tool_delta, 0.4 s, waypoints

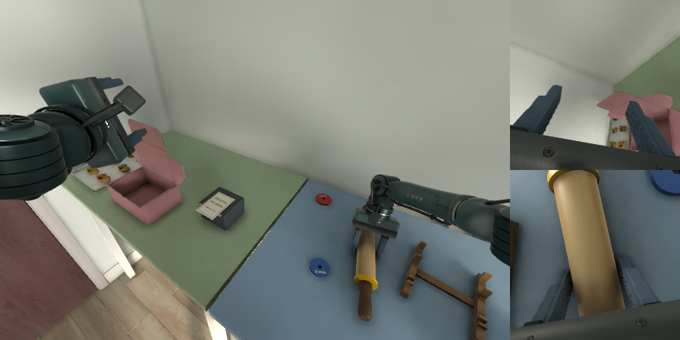R 336 564 387, -17 91 -38, -91 1 42, 55. L -228 124 371, -6 12 99, 22 97 -10, 79. Base. Head -6 34. Camera 584, 0 57 82, 100 0 0

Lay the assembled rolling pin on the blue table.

R500500500500500500526 B500500500
